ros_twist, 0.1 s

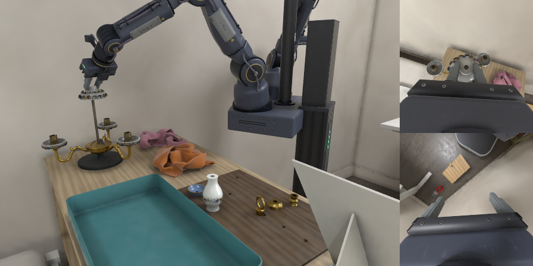R 43 -439 346, 0 0 -100, 87 50 0, 110. L 519 557 299, 70 -13 -70, -18 -98 0, 31. Base. Camera -373 1233 430, 51 -81 -29, -85 -53 -2

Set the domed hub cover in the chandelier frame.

right_twist: {linear: {x: 0.000, y: 0.000, z: 0.000}, angular: {x: 0.00, y: 0.00, z: 0.00}}
right_gripper: {position: 0.110}
left_twist: {linear: {x: -0.010, y: 0.023, z: -0.022}, angular: {x: 0.00, y: 0.00, z: 0.00}}
left_gripper: {position: 0.000}
cmd_vel: {linear: {x: 0.000, y: 0.000}, angular: {z: 0.00}}
